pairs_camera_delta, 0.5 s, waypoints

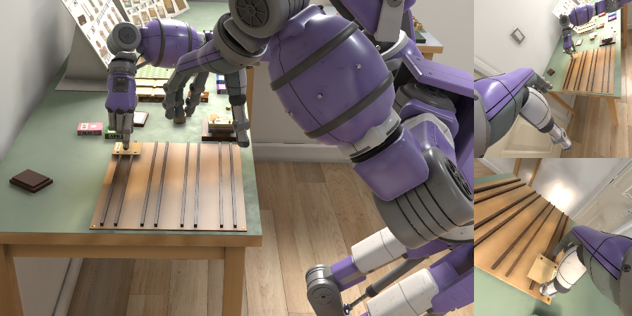R -251 -51 1357, -5 88 47, 4 48 -88, 42, tips 15 7 125, 15 86 126, 6 43 74, -10 40 66. L -32 -48 799, -4 87 50, 68 39 -62, 96, tips 15 12 123, 21 -106 124, 4 -106 125, -13 -107 122. Base. Camera 676, 4 -87 -49

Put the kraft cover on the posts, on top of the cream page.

R: position x=-2 y=+23 z=+12 grip=-5 thumb thumb_x=+0 thumb_y=+4 thumb_z=+0 index index_x=+0 index_y=-2 index_z=+0 middle middle_x=+0 middle_y=+0 middle_z=-1 ring ring_x=+0 ring_y=+0 ring_z=-1 | L: position x=+0 y=+0 z=+0 | base forward=+0 left=+0 turn_left=+0.0
